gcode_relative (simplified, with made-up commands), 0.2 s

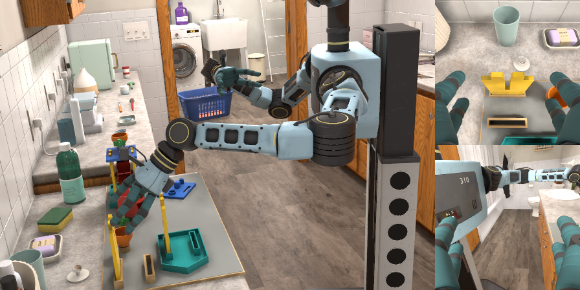R 348 -107 307, -48 88 -7, 88 47 -7, 112, tips 19 -66 131, 19 66 131, -19 66 131, -19 -66 131. L 586 503 169, 67 20 -71, 28 -96 0, 98, tips 19 57 131, 19 -57 131, -19 -57 131, -19 57 131. Camera 259 1440 644, 11 -94 -33, -99 -9 -8

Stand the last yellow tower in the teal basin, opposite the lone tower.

T2 G91 G1 X6.1 Y1.3 Z-5.1
